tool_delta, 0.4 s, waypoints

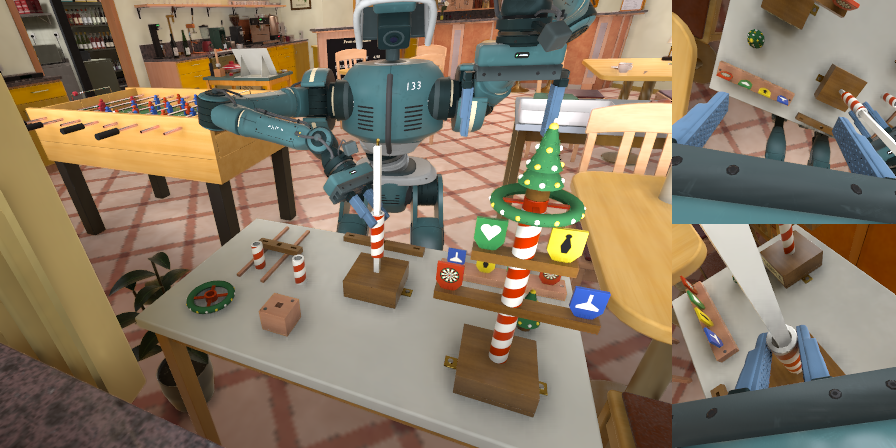R 67 368 666, 53 61 -60, -75 0 -66, 27. L 258 165 573, 0 100 0, -98 0 19, 110. Base. Camera 550, -3 49 87, 100 5 0

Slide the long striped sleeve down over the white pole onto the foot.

R464500526500500500494 L500500500 B500500500
